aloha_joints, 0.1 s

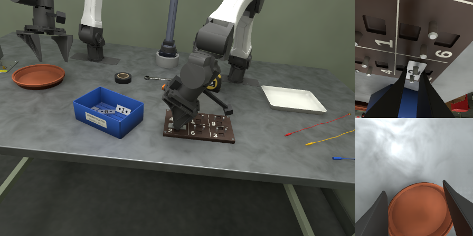R joints -15 -17 127 53 82 109, 345 -308 910, 32 6 -94, 80 -54 24, 75. L joints 20 33 85 48 63 -62, 462 103 822, 4 -50 -86, 100 8 0, 19. Camera 1008 119 1228, -82 -3 -58, -12 99 11
[0.358, 0.577, 1.488, 0.836, 1.093, -1.078, 0.25, -0.257, -0.300, 2.214, 0.923, 1.431, 1.901, 1.00]

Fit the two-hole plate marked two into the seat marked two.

[0.358, 0.577, 1.488, 0.836, 1.093, -1.078, 0.45, -0.257, -0.300, 2.214, 0.923, 1.431, 1.901, 1.00]
